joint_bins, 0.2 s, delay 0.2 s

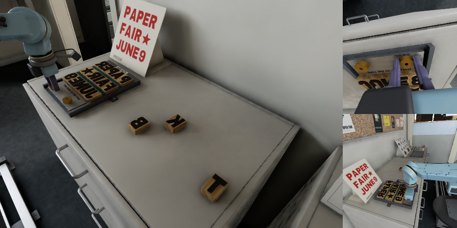R joints -88 80 -83 96 51 98 140, 438 399 33, 0 0 -100, -6 100 0, 26. Torso joints 411. Base. Camera 305 -266 434, 53 52 -67, 71 -70 2

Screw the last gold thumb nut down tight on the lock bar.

130 124 133 128 128 120 105 134 128 128 128 128
